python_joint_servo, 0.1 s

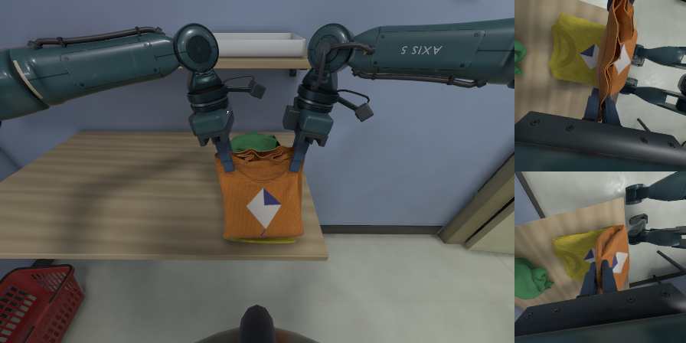R joints 119 29 -108 92 -57 80 -32, 458 -79 960, -6 18 -98, -100 1 6, 8. L joints 108 27 -92 90 114 -88 -27, 457 58 960, -7 -18 -98, -100 2 6, 7. Torso joints 266. Base. Head 0 38. Camera 116 0 1206, 79 0 -62, 0 -100 0
right.servo_j([2.079, 0.503, -1.878, 1.607, -0.987, 1.396, -0.553])
right.gripper.move(0.008)
left.servo_j([1.887, 0.475, -1.613, 1.575, 1.993, -1.543, -0.474])
left.gripper.move(0.007)
torso.move(0.266)
base.move(0.000, 0.000, 0.000)
head.move(-0.002, 0.663)

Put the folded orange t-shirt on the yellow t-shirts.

right.servo_j([2.045, 0.471, -1.890, 1.523, -0.967, 1.416, -0.604])
right.gripper.move(0.007)
left.servo_j([1.855, 0.443, -1.620, 1.487, 1.998, -1.561, -0.528])
head.move(-0.002, 0.662)
